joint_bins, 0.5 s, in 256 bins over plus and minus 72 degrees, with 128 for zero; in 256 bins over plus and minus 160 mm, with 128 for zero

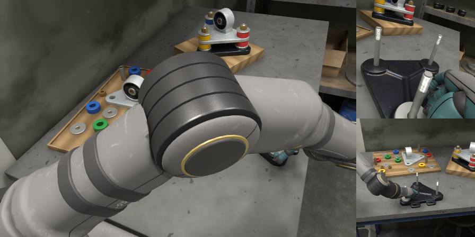R joints 58 47 14 83 46 54 -68, 481 -249 29, 0 50 -87, 100 0 0, 32, tips 13 9 91, 13 69 91, 5 37 62. Torso joints 530. Base. Camera 12 -246 516, 66 34 -67, 41 -91 -6

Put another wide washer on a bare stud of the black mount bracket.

126 112 128 132 126 134 139 100 128 128 128 128 128 128 128 128 128 128 128 128 128
